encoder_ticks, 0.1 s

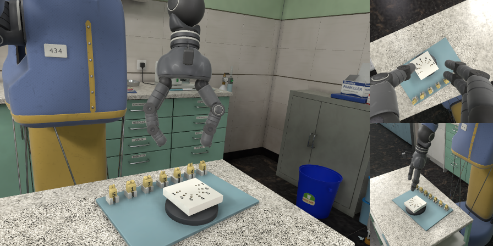R joints 125 0 -113 108 -69 12 -49, 681 140 1035, 28 -12 -95, -45 -89 -2, 68, tips 0 -50 177, 15 41 178, -15 41 178. Torso joints 649. Base. Camera 1118 -103 1201, -84 47 -27, 48 88 6
3465,2052,757,3279,1257,2184,1495,68,0,-50,177,15,41,178,-15,41,178,649,0,0,2048

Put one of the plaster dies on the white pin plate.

3447,2073,750,3298,1267,2241,1729,46,0,-38,177,15,29,178,-15,29,178,650,0,0,2048
